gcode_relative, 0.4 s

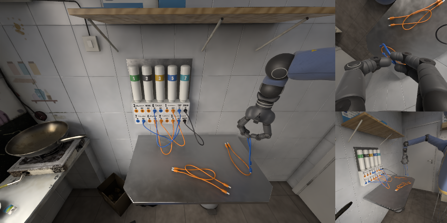R 682 -355 329, 1 -1 -100, 62 78 0, 1, tips 0 -10 158, 15 6 160, -15 19 159. Base. Head 7 31. Camera 145 4 773, 85 11 -51, 13 -99 -1

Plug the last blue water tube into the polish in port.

G91 G1 X-32.0 Y101.6 Z-4.0 A-0.1 B0.3 C11.1 S0.0
